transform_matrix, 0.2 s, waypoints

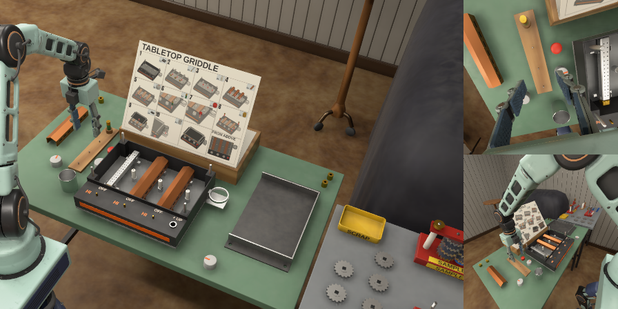R 544 132 129, -1 -1 -100, -4 -100 1, 62. Base. Camera -466 -659 1241, 69 20 -70, 35 -93 8
matrix: 0.999 -0.038 -0.006 0.544 -0.038 -0.999 -0.007 0.132 -0.006 0.008 -1.000 0.129; gripper: 0.062
base: 0.000 0.000 0.000

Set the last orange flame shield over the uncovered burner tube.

matrix: 1.000 -0.030 -0.003 0.566 -0.030 -1.000 0.001 0.189 -0.003 -0.001 -1.000 0.127
